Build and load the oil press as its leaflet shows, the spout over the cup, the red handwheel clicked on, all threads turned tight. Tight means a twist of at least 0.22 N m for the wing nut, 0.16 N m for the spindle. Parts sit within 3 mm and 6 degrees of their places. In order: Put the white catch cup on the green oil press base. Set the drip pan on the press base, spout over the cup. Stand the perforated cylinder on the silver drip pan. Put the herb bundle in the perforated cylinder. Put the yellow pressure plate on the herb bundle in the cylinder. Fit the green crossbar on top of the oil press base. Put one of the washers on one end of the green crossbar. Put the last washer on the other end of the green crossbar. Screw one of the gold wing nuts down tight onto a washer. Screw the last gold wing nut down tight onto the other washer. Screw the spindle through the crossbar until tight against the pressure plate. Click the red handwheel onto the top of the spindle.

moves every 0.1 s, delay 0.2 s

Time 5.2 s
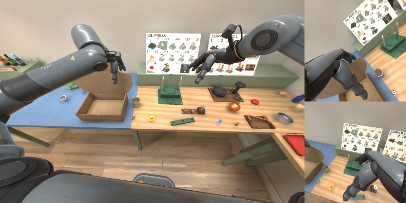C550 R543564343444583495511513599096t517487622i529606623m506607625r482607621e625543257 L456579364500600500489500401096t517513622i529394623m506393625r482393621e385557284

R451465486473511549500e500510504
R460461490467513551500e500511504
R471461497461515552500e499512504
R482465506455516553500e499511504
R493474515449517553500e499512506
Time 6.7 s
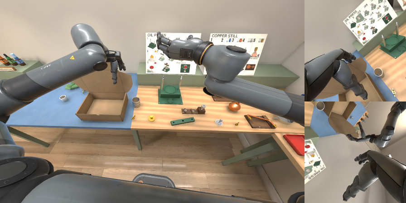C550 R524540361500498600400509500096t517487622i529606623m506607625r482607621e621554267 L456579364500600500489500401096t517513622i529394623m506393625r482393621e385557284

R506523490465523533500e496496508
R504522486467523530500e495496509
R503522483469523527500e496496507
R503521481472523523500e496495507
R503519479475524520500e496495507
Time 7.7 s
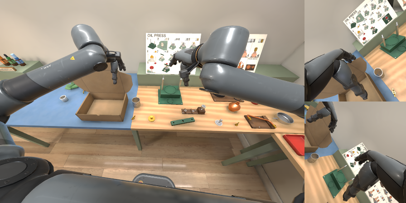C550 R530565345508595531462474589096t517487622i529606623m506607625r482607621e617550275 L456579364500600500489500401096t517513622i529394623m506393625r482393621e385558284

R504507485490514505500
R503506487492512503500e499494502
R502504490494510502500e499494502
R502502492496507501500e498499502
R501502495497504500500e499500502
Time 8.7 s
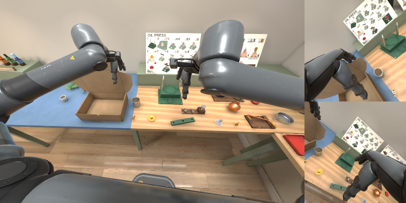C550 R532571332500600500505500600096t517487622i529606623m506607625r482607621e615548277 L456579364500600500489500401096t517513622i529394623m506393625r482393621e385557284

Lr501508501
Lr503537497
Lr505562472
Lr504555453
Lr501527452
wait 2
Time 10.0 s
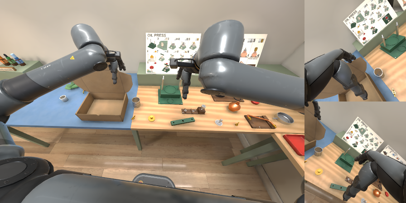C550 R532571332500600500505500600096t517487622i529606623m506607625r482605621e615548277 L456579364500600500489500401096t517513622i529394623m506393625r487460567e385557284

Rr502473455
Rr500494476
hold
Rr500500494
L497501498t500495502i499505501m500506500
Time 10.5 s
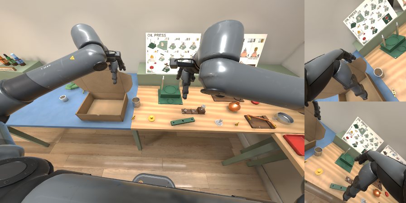C550 R532571332500600500505500600096t517487622i529606623m506607625r487540572e615548277 L456579364500600500489500401096t517513622i529394623m506393625r487460567e385557284

L493503496500499500500t500489502i499511501m500511500
L485508493500498500500t500489502i499507501m500512500
L475512489500496500500t500494500i500505500m500505500
L465517486500495500500t500501500i500501500
L459520485500494500500t500490501i500507501m500505500r500500498
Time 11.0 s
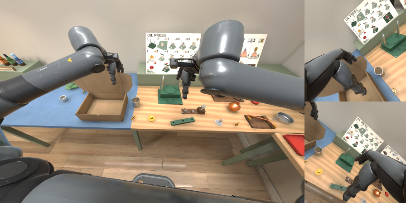C550 R532571332500600500505500600096t517487622i529606623m506607625r487540567e615548277 L453581363500600500490500400084t517504624i528403625m506403625r487460567e383556280

L461519486500494500500t500498500i500501500m500501500r500500499e489459457
L470515489500496500500t500484501i500507501m500508500r500500498
L478512493499497500500t500504499i500499499m500499500r500500501e499477479
L481511495499497500500t500505499e495510485
L477512495500496500500t500508499e493530485
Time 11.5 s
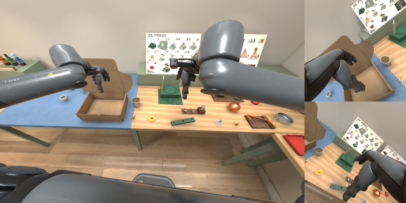C550 R532571332500600500505500600096t517487622i529606623m506607625r487540567e615548277 L434590356500600501500501400072t517496625i528408625m506408625r487460566e377540260

L465516494500495500500i500498500e492540478
L455521493500494500500e495541473
L451523493500493500500e498531475
L452523496500492501500e500521480
L453523500499492501500e500515484
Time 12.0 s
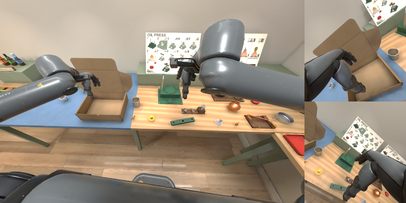C550 R532571332500600500505500600096t517487622i529606623m506607625r487540567e615548277 L418598353501600500508500400078t517501624i528406625m506406625r487460567e374554249

L453523503499493501500e501512490
L453523506500493500500e501508494
L453523509500493500500e501506501
L453523511500493501500e501505506
L455522514501492501500e501504510
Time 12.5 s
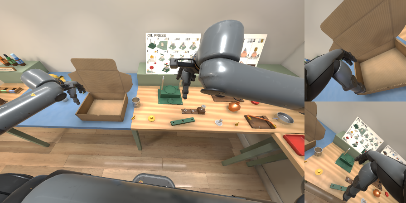C550 R532571332500600500505500600096t517487622i529606623m506607625r487540567e615548277 L392610353500600500521500402078t517501624i528406625m506406625r487460567e374562241

L456523517501492500500e501504516
L456522520500493500500e503509521
L457522523500493501500e505513526
L459522525501493501500
R500500500 L460522526501493500500
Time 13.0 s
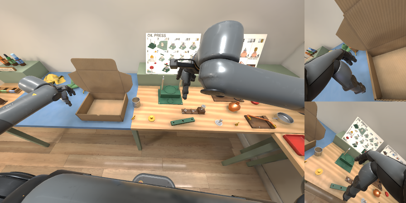C550 R532571332500600500505500600096t517487622i529606623m506607625r487540567e615548277 L367623361501600499535499406078t517501624i528406625m506406625r487460567e374566248

L462521528501494500500
L467520527501495501500
L473517524501495501500
L481511517500496501500
L489505511
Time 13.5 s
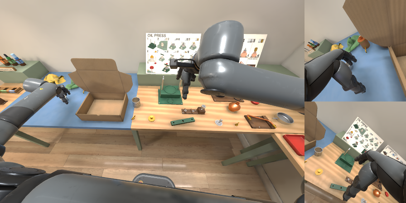C550 R532571332500600500505500600096t517487622i529606623m506607625r487540567e615548277 L345635375501600500545499411078t517501624i528406625m506406625r487460567e381576267

L495502506501499501500
hold
hold
hold
B500500501
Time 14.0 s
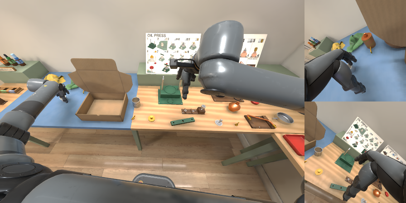C550 R532571332500600500505500600096t517487622i529606623m506607625r487540567e615548277 L339639380500600500549500413078t517501624i528406625m506406625r487460567e387579277

B500500508
B500500522
R499500500 L499500499 B500500540
L497500498 B500500554
R497499500 B500500564
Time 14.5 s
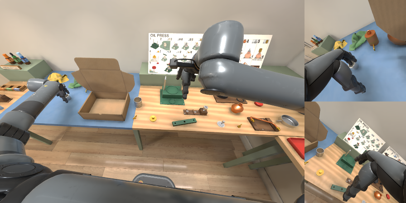C550 R532571332500600500505500600096t517487622i529606623m506607625r487540567e615548275 L339638380500600500549500413078t517501624i528406625m506406625r487460567e387578278

L498500499 B500500569
R499500499 L500500499 B500500571
R500500499 B500500569
B500500564
B500500555
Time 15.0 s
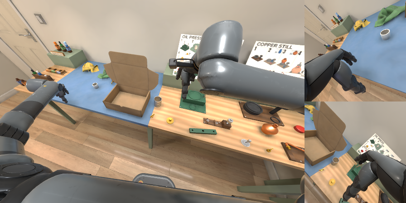C550 R532571332500600500505500600096t517487622i529606623m506607625r487540567e615548277 L339639380500600500549500413078t517501624i528406625m506406625r487460567e387578276

R501500500 B500500542
B500500527
R503500500 L502499501 B501500511
L503499502 B508500501
R502500500 L503499502 B522500498
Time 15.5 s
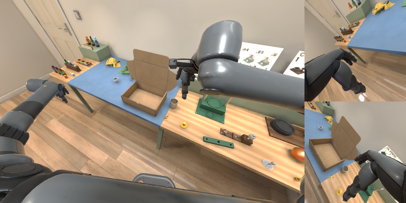C550 R532571332500600500505500600096t517487622i529606623m506607625r487540567e615548277 L339639380500600500549500413078t517501624i528406625m506406625r487460567e387578277

B537500498
B547500499
B549500499
B542500500
B529500500
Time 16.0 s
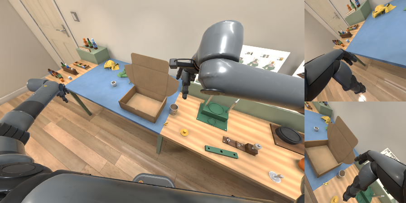C550 R532571332500600500505500600096t517487622i529606623m506607625r487540567e614548274 L339639380500600500549500413078t517501624i528406625m506406625r487460567e386578274

B513500499
B502500491
B498500476
R501499498 L501499500 B499500458
R504502503 L504500504 B500500443
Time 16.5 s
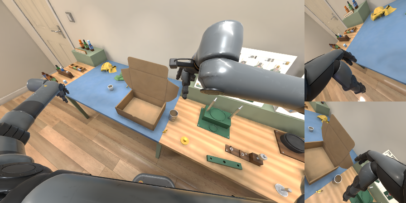C550 R532571332500600500505500600096t517487622i529606623m506607625r487540567e615548279 L339639380500600500549500413078t517501624i528406625m506406625r487460567e387579276

B500500434
L502499501 B500500432
B500500435
B500500443
B500500454
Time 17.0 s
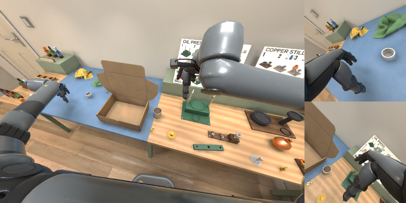C550 R533571332500600500505500600096t517487622i529606623m506607625r487540567e613548279 L340639380500600500549500413078t517501624i528406625m506406625r487460567e385578274

B500500470
R499500500 L499501500 B500500487
R498499499 L497500498
R497499499 L497500497
hold
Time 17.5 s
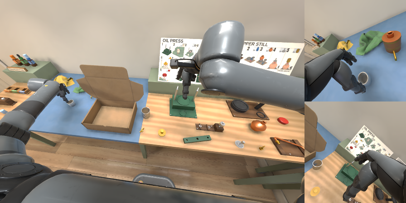C550 R532571332500600500505500600096t517487622i529606623m506607625r487540567e615548276 L339639380500600500549500413078t517501624i528406625m506406625r487460567e386579277

hold
hold
hold
hold
hold
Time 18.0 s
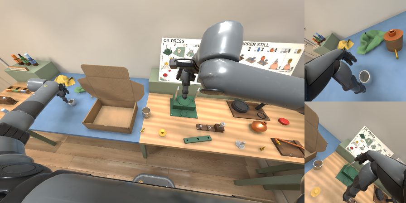C550 R532571332500600500505500600096t517487622i529606623m506607625r487540567e615548277 L339639380500600500549500413078t517501624i528406625m506406625r487460567e386579277

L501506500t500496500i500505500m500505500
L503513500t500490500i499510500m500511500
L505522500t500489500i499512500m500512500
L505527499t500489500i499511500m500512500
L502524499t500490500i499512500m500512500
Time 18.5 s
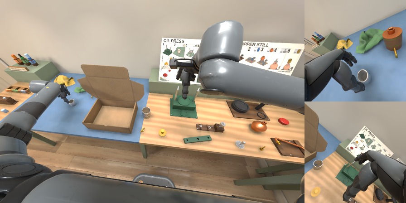C550 R532571332500600500505500600096t517487622i529606623m506607625r487540567e615548277 L340641380500600500549500413069t517497624i527411625m506411625r487460567e387580277

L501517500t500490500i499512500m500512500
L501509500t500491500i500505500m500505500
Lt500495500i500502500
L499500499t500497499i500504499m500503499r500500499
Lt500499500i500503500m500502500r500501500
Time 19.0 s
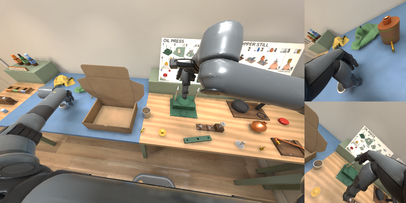C550 R532571332500600500505500600096t517487622i529606623m506607625r487540567e615548277 L341652380500600500549500413035t517480624i526428625m506429625r487460567e391584279

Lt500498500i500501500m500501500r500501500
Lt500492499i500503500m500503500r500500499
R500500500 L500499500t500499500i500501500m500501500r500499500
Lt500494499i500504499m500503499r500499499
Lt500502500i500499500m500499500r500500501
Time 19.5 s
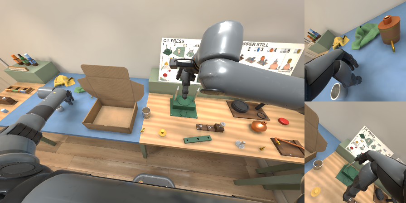C550 R532571332500600500505500600096t517487622i529606623m506607625r487540567e615548277 L341652380500600500549500413026t517474623i525432625m506432624r487460566e391584280

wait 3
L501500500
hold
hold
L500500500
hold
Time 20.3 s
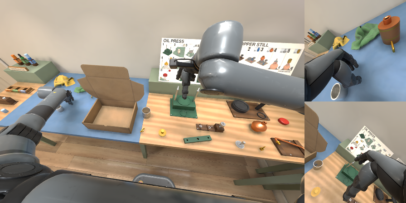C550 R532571332500600500505500600096t517487622i529606623m506607625r487540567e615548277 L341652380500600500549500413028t517476623i525431624m506431624r487460567e391584279

hold
R505503502t500505501i500496501m500495500 L499495499t500506500i501493500m500493500
R510507505 L497490498500499500500t500512500i501488500m500488500
R519513509500501500500t500504501i500496501 L491483493500497500500t500516500i502484500m500484500
R527519513t500507502i500496501m500498500 L484477487500494500500t500518500i502483500m500483500
R533524517500502500500t500501501i500499500 L475474480500492500500t500515500i501486500m500486500
R537528519 L470476476500490500500t500509500
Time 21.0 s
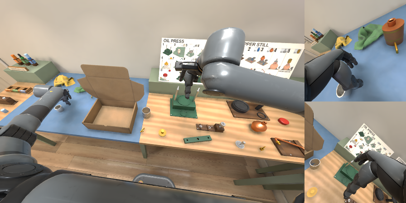C550 R536574334500600500505500600094t517491623i529602625m506602625r487540567e617549274 L339648378500600500551500414049t517486623i527420625m506420624r487460567e389582277

R538529520501501500500 L471483477500490500500
R539529520501501500500i500501500 L477491481499492500500
R540530520500502500500 L486499489499495500500
R540530520500502500500 L493503496
R539529521501502500500e504503488 L498503499
